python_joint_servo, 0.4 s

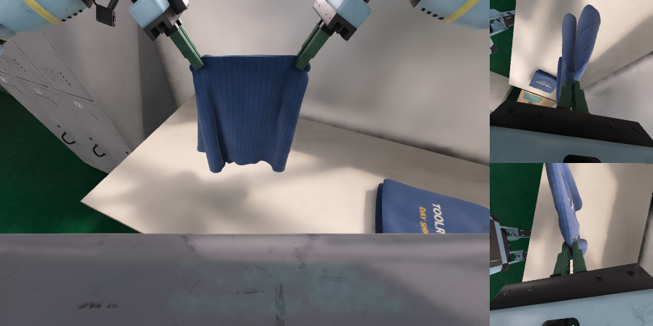R joints 111 33 -78 80 -65 89 -37, 503 -117 1253, 1 46 -89, 100 -1 0, 7. L joints 109 31 -74 80 -68 90 -35, 501 100 1253, 0 -46 -89, 100 0 -1, 4. Torso joints 514. Base. Head 0 52. Camera 92 0 1432, 62 0 -79, 0 -100 0
right.servo_j([1.939, 0.584, -1.358, 1.402, -1.136, 1.552, -0.648])
right.gripper.move(0.007)
left.servo_j([1.899, 0.538, -1.293, 1.393, -1.179, 1.579, -0.612])
left.gripper.move(0.004)
torso.move(0.514)
base.move(0.000, 0.000, 0.000)
head.move(0.000, 0.908)

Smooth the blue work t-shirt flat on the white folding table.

right.servo_j([1.965, 0.597, -1.385, 1.472, -1.172, 1.546, -0.524])
right.gripper.move(0.008)
left.servo_j([1.898, 0.506, -1.297, 1.340, -1.187, 1.612, -0.710])
left.gripper.move(0.001)
